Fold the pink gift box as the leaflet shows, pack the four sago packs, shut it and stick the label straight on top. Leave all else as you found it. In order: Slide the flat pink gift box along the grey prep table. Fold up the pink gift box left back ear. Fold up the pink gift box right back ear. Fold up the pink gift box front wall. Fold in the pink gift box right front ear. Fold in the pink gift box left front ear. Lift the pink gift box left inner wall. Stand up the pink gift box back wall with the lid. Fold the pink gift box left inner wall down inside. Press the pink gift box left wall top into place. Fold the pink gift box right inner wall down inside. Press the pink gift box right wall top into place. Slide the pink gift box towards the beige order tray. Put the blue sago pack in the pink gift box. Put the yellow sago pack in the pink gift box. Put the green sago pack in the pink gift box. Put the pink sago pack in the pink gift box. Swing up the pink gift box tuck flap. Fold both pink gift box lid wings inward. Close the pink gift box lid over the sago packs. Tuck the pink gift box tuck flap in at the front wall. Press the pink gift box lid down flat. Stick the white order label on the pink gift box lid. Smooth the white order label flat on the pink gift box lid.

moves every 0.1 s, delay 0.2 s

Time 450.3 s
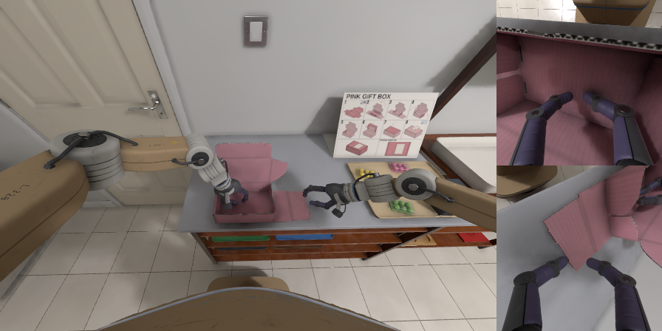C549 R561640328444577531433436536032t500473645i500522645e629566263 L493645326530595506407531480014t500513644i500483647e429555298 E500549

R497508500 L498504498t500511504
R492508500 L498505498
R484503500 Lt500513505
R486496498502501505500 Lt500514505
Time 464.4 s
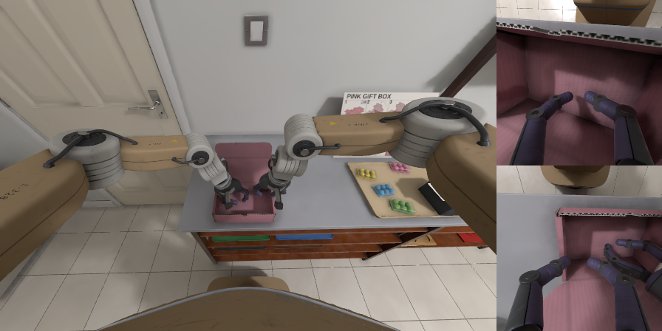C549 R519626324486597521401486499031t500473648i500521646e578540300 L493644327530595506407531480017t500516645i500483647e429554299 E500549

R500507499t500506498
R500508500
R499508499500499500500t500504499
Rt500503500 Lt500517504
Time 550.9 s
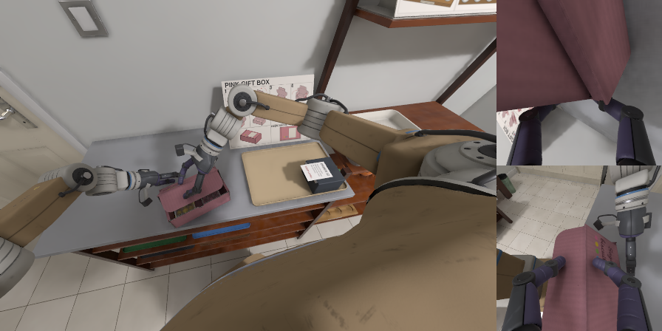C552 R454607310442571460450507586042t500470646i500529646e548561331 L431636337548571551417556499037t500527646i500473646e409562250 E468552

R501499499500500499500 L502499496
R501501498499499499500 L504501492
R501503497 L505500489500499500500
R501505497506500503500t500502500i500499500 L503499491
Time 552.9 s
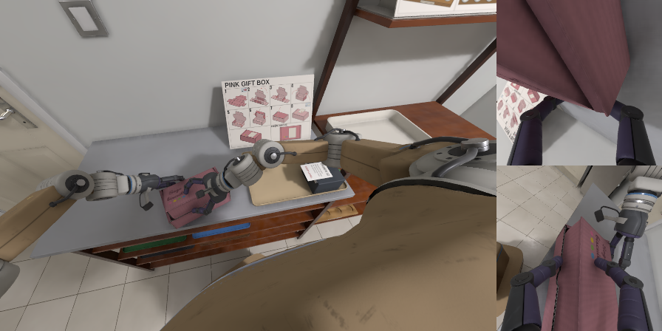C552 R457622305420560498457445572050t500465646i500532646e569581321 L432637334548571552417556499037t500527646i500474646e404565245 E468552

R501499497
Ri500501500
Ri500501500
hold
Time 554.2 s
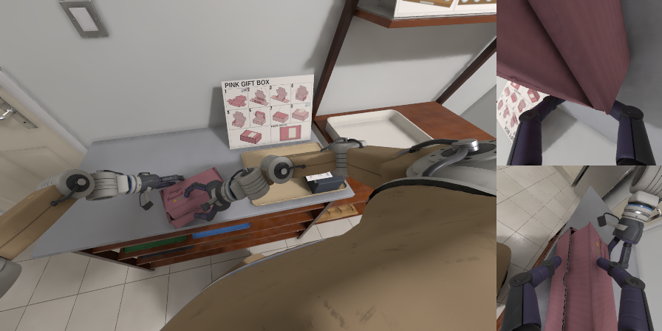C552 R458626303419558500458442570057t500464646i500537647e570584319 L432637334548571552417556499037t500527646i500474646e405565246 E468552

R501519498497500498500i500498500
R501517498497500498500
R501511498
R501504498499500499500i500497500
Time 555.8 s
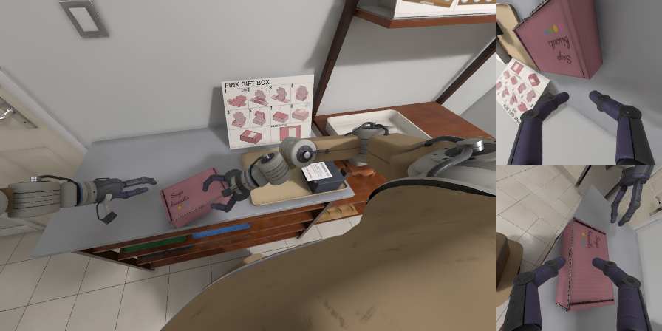C552 R479615310420560497457447573036t500473645i500525646e588571323 L420615311536574557427561468026t500522645i500479646e381563220 E468552

R534486512t500504501i500497501 L506489466491477492500t500502501i500498501
R521491507t500500501i500502501 L504493479494486495500t500501501i500499501
Rt500504500i500493499 L502497493
Rt500500501i500502501
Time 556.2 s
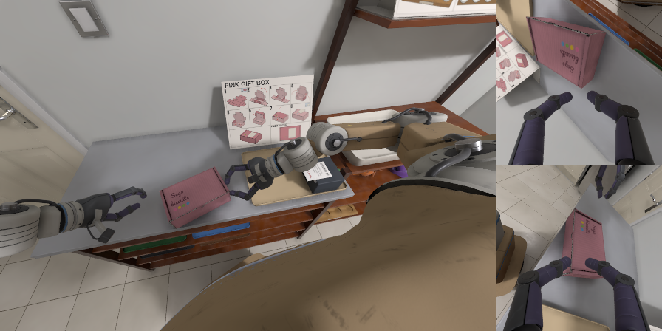C552 R490611314420561497457447573025t500478645i500520646e601561321 L421612300527576559444562445025t500522646i500480646e377563211 E468552

Lt500499500
Rt500497501 L501499499500500500500
hold
B499501497
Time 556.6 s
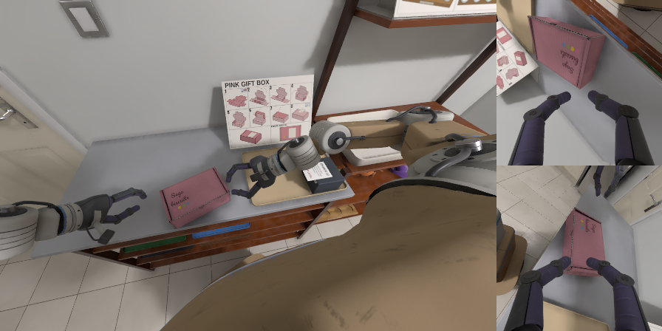C552 R490611314420560497457447573026t500478646i500520646e602561320 L421612300527577558445562444026t500521647i500479647e378563211 E468552

Ri500501500 B498506488
L500498498 B497513475
B495520462
L498499497 B493526452
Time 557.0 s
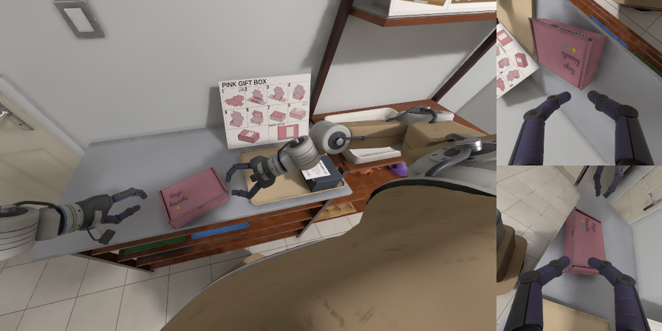C552 R490611314420560497457447573028t500478646i500522647e601561320 L421612299527577558445562444026t500521647i500479647e377563211 E468552

B492532441
B492535434
B491538429
B491539427
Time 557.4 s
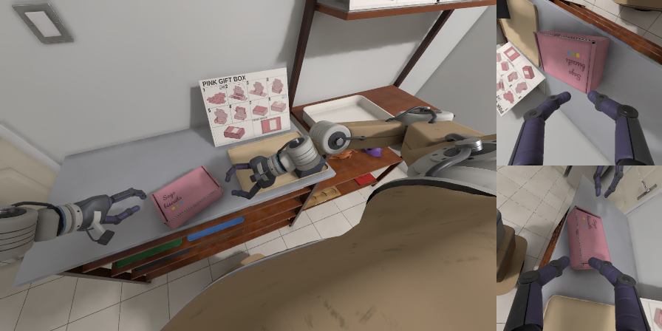C552 R490611314420560497457447573028t500478646i500522647e601561321 L421612300527577558445562444026t500521647i500479647e377563211 E468552

B491540426
B491539428
B492536432
B492533439
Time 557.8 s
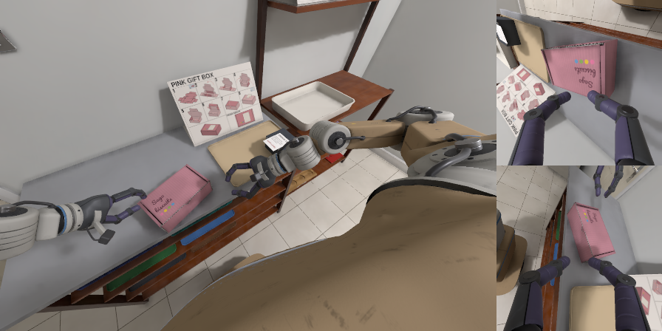C552 R490611315420560497457447573028t500478646i500522647e601561321 L421612300527577558445562444026t500521647i500479647e378563212 E468552

R501499500 B493528449
B495521461
B496514473
B498507486
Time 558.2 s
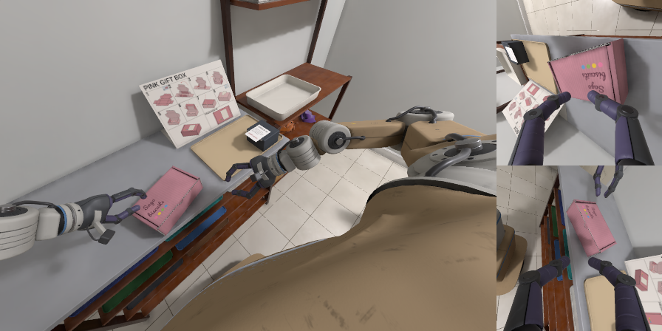C552 R490610315420561497457447573028t500478646i500522647e602561321 L421612300527576558445562444026t500521647i500479647e378563212 E468552

hold
hold
hold
hold
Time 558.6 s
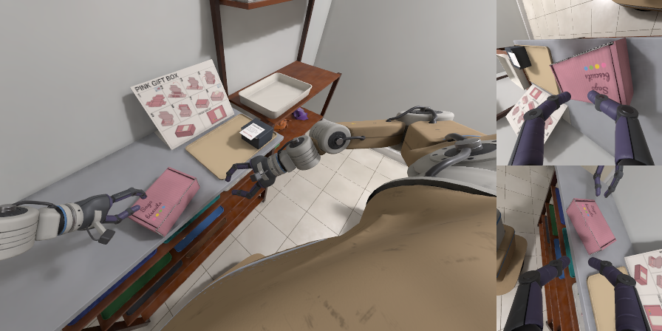C552 R490611315420560497457447573028t500478646i500522647e601561320 L421612300527577558445562444026t500521647i500479647e378563211 E468552

R498499502504499500500
R488499519521497501500
R478499536539494501500
R476500544547492497500
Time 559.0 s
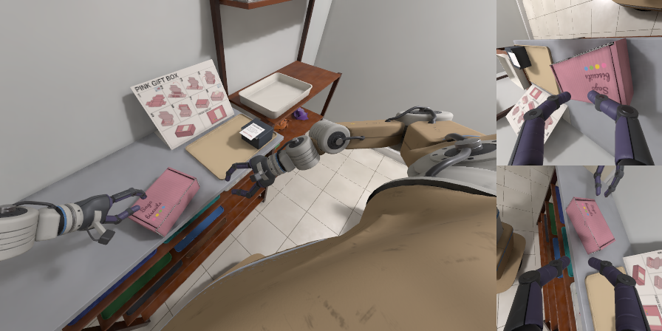C552 R488611318420560503456437564028t500477646i500522647e600563321 L421612300527577558445562444026t500521647i500479647e378563211 E468552

R479501545547493493500
R484502545548494488500
R491503542546495483500e478516501
R497503538543495478500e478510504
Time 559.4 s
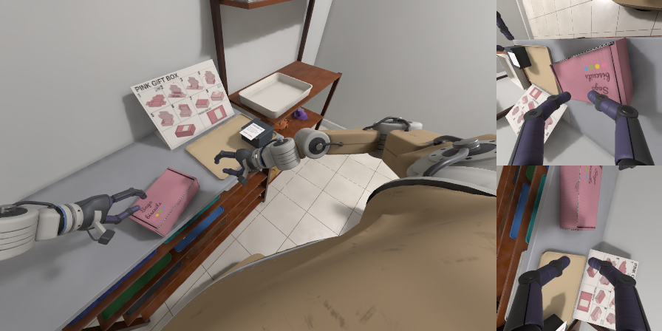C552 R478612342425554538441420496028t500477646i500522647e591571322 L421612300527577558445562444026t500521647i500479647e378563211 E468552

R501502535541496473500e476507505
R505501533538496469500e474502508
R509501530535496466500e472494512
R512502527533496462500e469486516
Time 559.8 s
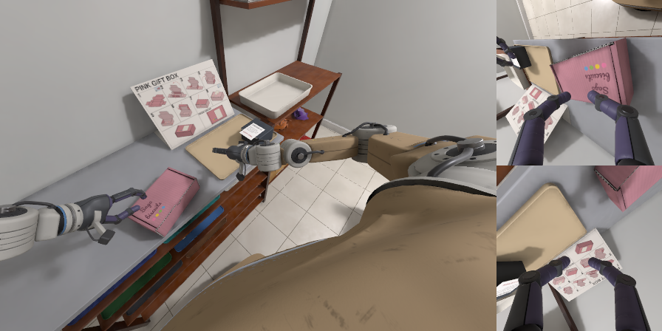C552 R479613356440551561420458457028t500477646i500522647e581573324 L421612300527577558445562444026t500521647i500479647e378563211 E468552

R515502523529497460500e466478519
R518501521525497457500e468478516
R519500519522497454500
R520501514518496454500
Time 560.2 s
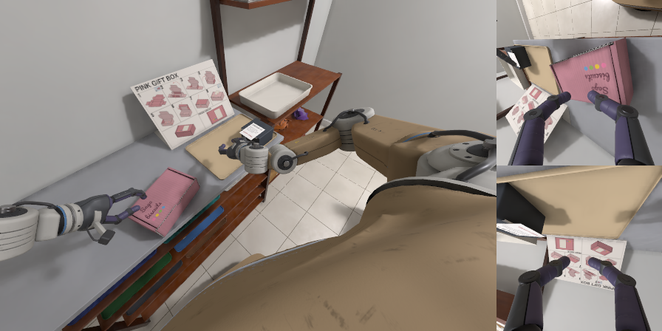C552 R487615369469548582423538448028t500477646i500522647e569565331 L421612300527577558445562444026t500521647i500479647e378563211 E468552

R521502511515496452500
R522503509510496452500
R521507509506497454500
R517523513503498467500
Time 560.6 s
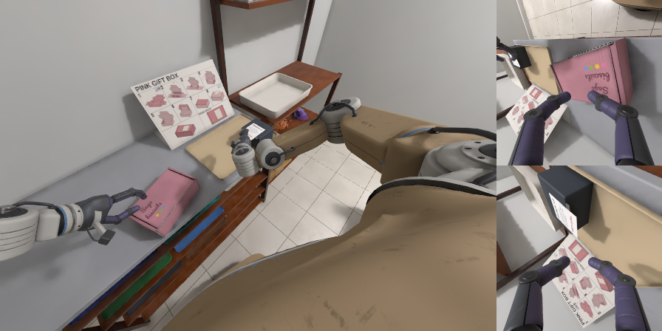C552 R496616374495543590474586457028t500477646i500522647e562565332 L421612300527577558445562444026t500521647i500479647e378563211 E468552

R512535517501498481500
R506524511500499493500
R503508503
hold
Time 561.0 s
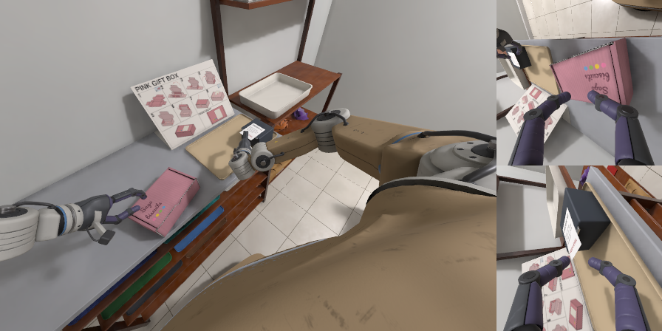C552 R501627380504542591498591458028t500477646i500522647e557569329 L421612299527577558445562444026t500521647i500479647e378563211 E468552

hold
R500501513501500500500t500501500i500499500
R500502525502500500500t500504499i500494498
R503501526503500500500t500505500i500495500
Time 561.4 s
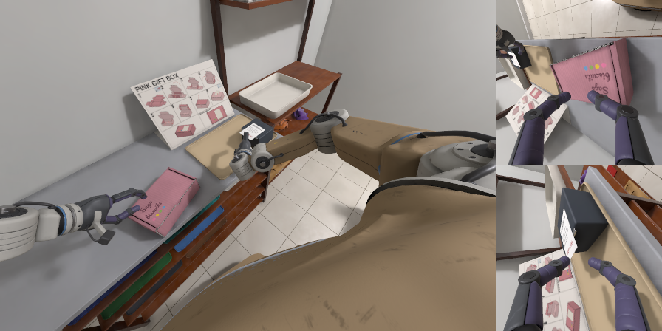C552 R501628384505541591498591459027t500478646i500522647e557569330 L421612300527577558445562444026t500521647i500479647e378563211 E468552

R505498521504500500500t500503499i500496499
R504497511t500502501i500499501
R502498502t500502499i500497499
Rt500499501i500501501
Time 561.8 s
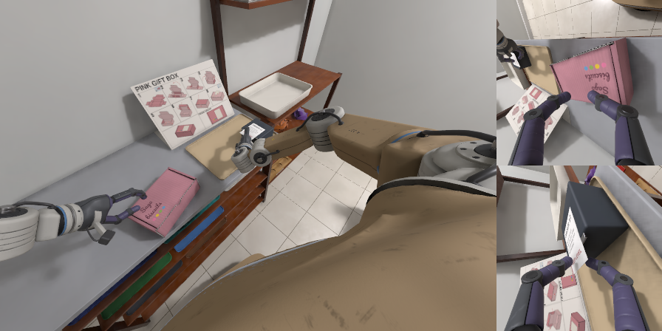C552 R502628391505537593498593463019t500482645i500517646e555567330 L421612299527577558445562444026t500521647i500479647e378563211 E468552

Rt500503499i500495499
Rt500503501i500497501
Rt500504500i500496500
Rt500504501i500497501
Rt500505500i500496500
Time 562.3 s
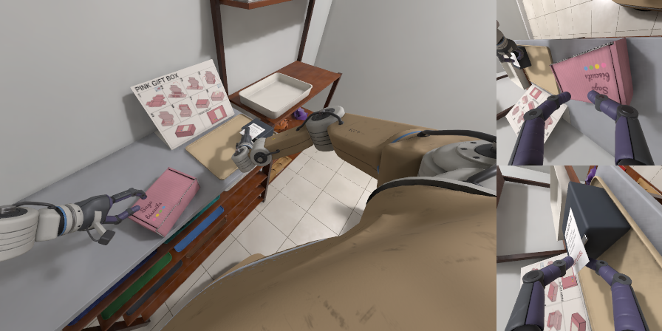C552 R502628391505537593498593463012t500485646i500514646e555567330 L421612300527577558445562444026t500521647i500479647e378563211 E468552

Rt500505500i500495500
Rt500506500i500495500
Rt500505500i500495500
Rt500500499i500495500
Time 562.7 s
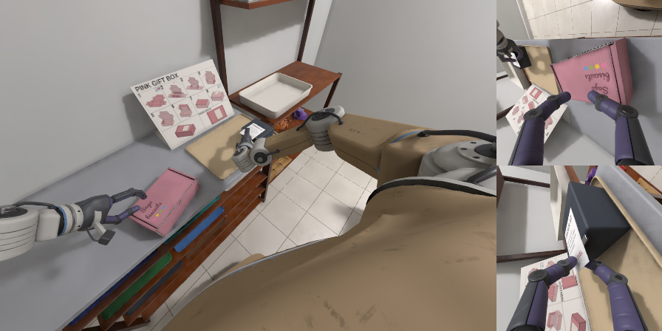C552 R502628391505537593498593463003t500490646i500510647e555567330 L421612300527577558445562444026t500521647i500479647e378563211 E468552

Rt500503498i500496498
Rt500507496i500491495
Rt500510496i500489494
hold
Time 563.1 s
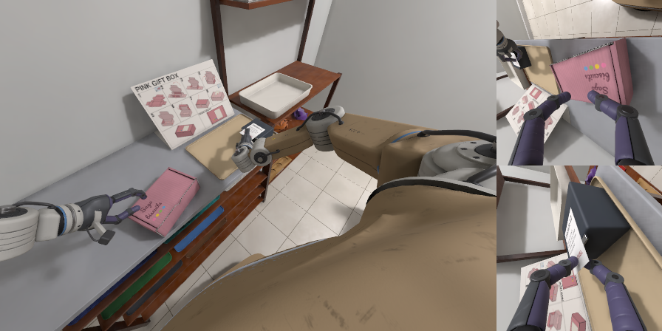C552 R502628391505537593498593463000t500491646i500507646e555567330 L421612300527577558445562444026t500521647i500479647e378563211 E468552

R500496499501500500500i500489494 L501498500
R500485496506500500500 L501498503
R498473493510499500500 L501497506i500501500
R491462491506496499500i500489495 L502496508499500501500
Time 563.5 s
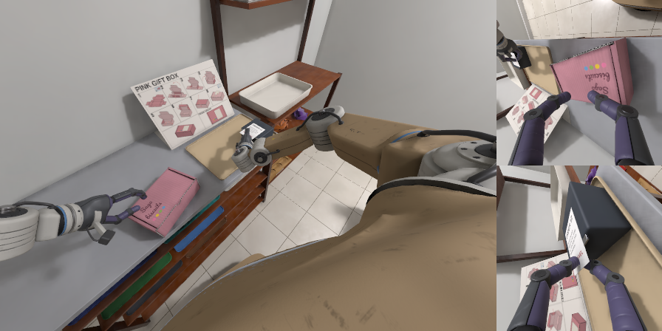C552 R502626391505534594498594466000t500493646i500506645e554566330 L421612300527577558445562444026t500521647i500479647e378563212 E468552

R483458490500492499500 L502496508t500499500
R472472490494486499500 L501496508499499501500
R461485489490480499500 L501496509i500501500
R458493486489478499500e508503500 L501497508
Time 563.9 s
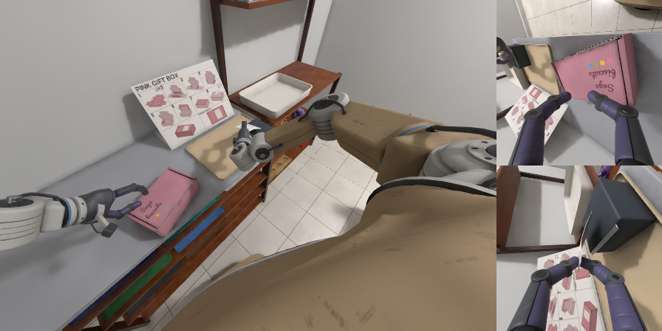C552 R493611387492533594504594467000t500493646i500506645e557558334 L422611304526578557445561443024t500521646i500480647e379562217 E468552

R457495482489476499500e506504499 L501496508499500501500t500499500i500501500
R458495478490475500500e503500500 L501496508
R459495475491474501500e500497501 L502496508t500498499i500502499
R460495472492474502500 L501497508499499501500t500499500i500501500
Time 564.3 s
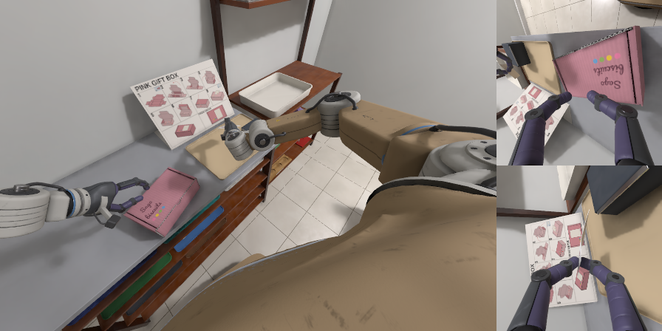C552 R474610379463547580518588456000t500493646i500506645e560559334 L422610308526579556444560442022t500520646i500481647e381561221 E468552

R462496469493474502500 L501496508t500498500i500502500
R465496466494474503500 L501496508t500499500i500501500
R468496465495474504500 L502496508500500501500t500498500i500501500
R471496463495473505500 L502496508t500500499
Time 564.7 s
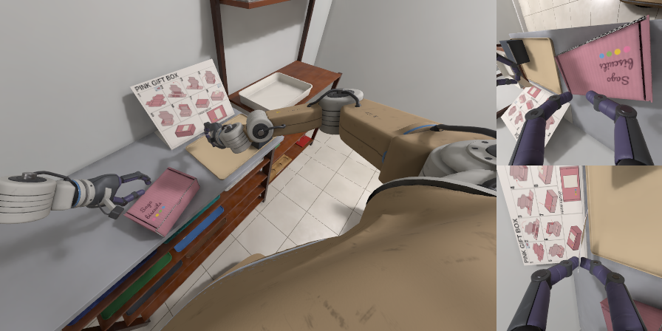C552 R458608368438553558531585457000t500493646i500506645e559557334 L422609312525579556444559441019t500518646i500482647e383559225 E468552

R474497461496474506500 L501497508499499501500t500499500
R477497459497474507500t500508496i500490496 L501497508t500501500
R480497458497474507500 L501496508t500499500i500501500
R484497458498474509500 L501496508499500501500
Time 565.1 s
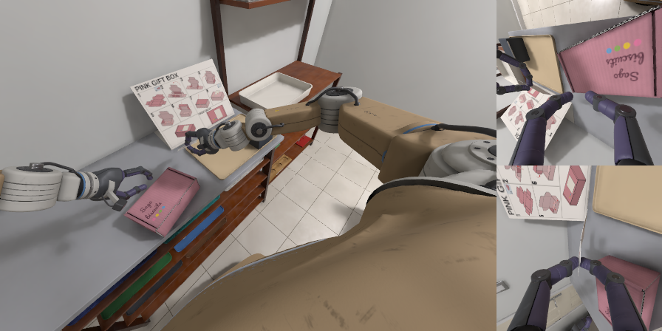C552 R444607348416549523541585467000t500493646i500506645e558557334 L422608316523580555444557440018t500517646i500483646e385558229 E468552

R488498459498475510500 L501496508
R492498459498475511500 L502496508t500496499i500506498
R495501461499476511500 L501496508500499501500t500499500i500501500
R498516468500481510500 L501496508499499501500t500497499i500505498
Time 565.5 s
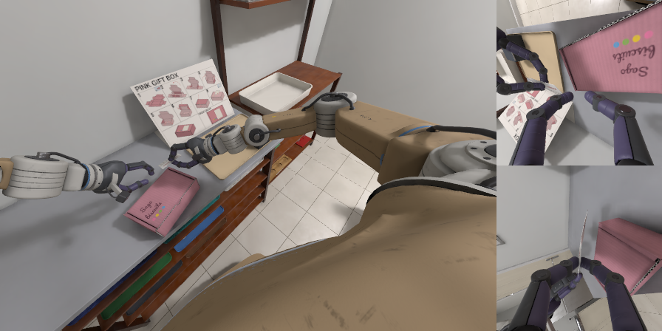C552 R437606330408537489539590480000t500493645i500506646e556561333 L423607321523581554443556440015t500516646i500484646e387556233 E468552

R499529477500487507500 L501496508t500501501i500498501
R500521488499493504500
Lt500502501
hold
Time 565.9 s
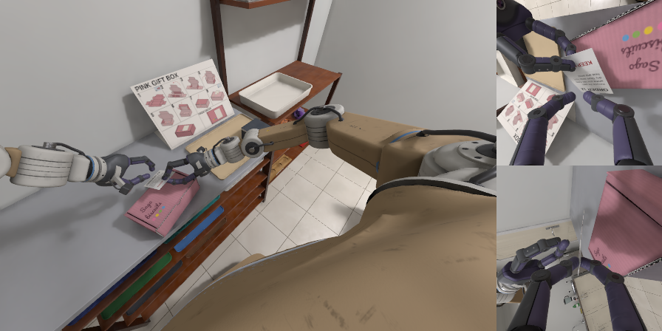C552 R437615319409527469532594487000t500493645i500506646e551568329 L423606324522582553443555439013t500515646i500486646e389554237 E468552

hold
L501499499
hold
L501499500
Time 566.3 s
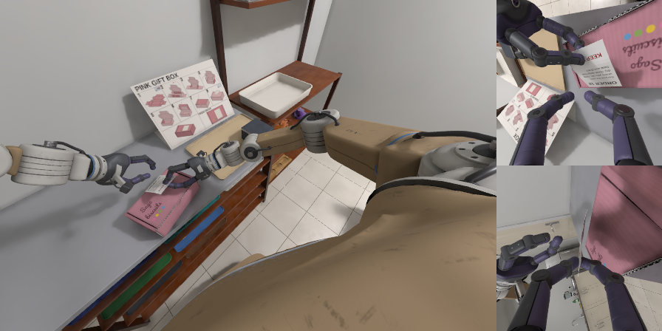C552 R437615319409527469532594487000t500493645i500506646e551568329 L423606324522582553443555439015t500516646i500485646e389554237 E468552

L501499500
R500499499 L501499500
hold
hold
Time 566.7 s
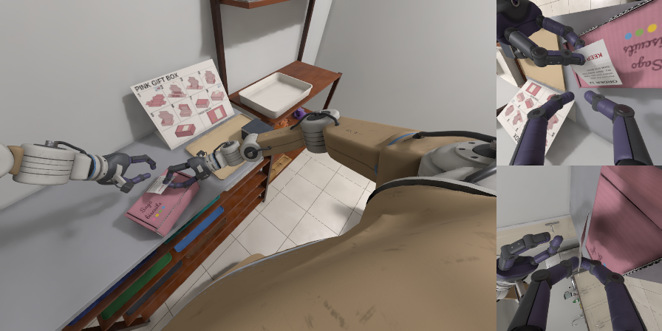C552 R436615319409527469532594487000t500493645i500506646e551568329 L423606324522582553443555439015t500516646i500485646e389554237 E468552

hold
R500506498501501500500 L500505499
R498512497501502499500 L500511499
R498511498498502494500 L501513499
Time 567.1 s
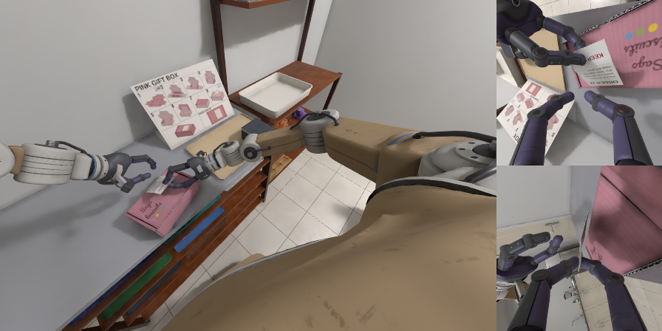C552 R436616319409527469532594487000t500493645i500506646e550569328 L423607325522582553443555439015t500516646i500485646e390555237 E468552

R499507498496501489500 L500512499
R499503499494501486500 L500513499
R499502499494500485500 L500513499
R500501499494500484500 L501512499
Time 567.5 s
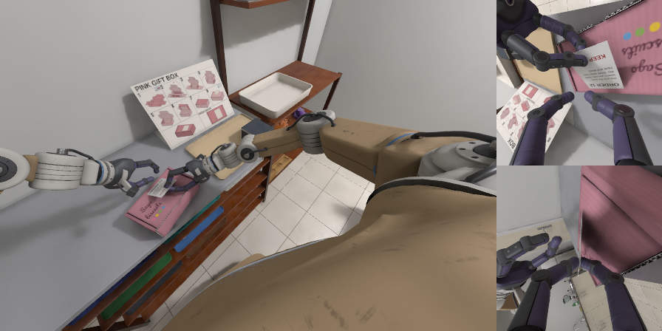C552 R435621319414540469547586480000t500493645i500506646e547567329 L423615325522582553443555439015t500516646i500485646e390558236 E468552

R500501499494500485500 L501511499
R501500500496500491500 L500506498
R501499499499500497500
R501498499 L501499499
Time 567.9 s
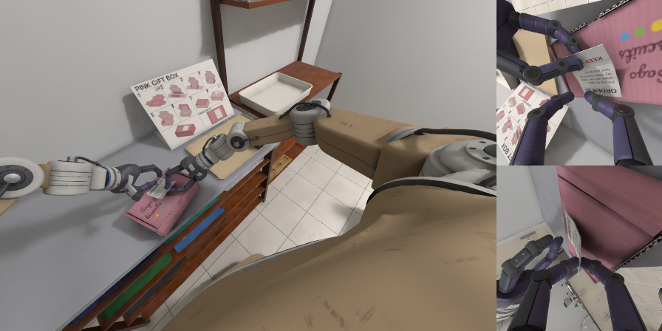C552 R436622319421551465561575474000t500493645i500506646e542561330 L423619325522582553443555439015t500516646i500485646e391561236 E468552

hold
hold
L500503499
L499508499
